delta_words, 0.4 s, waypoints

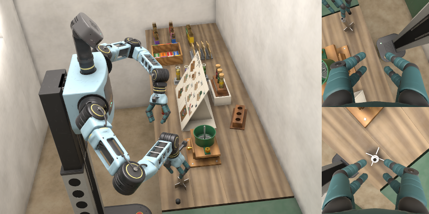R -21 1259 1187, 13 98 16, 77 0 -64, 36, tips 18 -26 131, 19 26 131, -19 26 131, -19 -26 131. L -108 1163 1444, -13 88 -45, -96 0 28, 41, tips 18 29 131, 19 -29 131, -19 -29 131, -19 29 131. Base. Camera 2175, -5 60 80, 100 8 0

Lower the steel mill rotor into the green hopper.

R left 1 down 48 away 3 cw 1 close 1t500500500i500500500m500500500r500500500 L right 0 open 1t500500500i500500500m500501499r500500500 B500500500
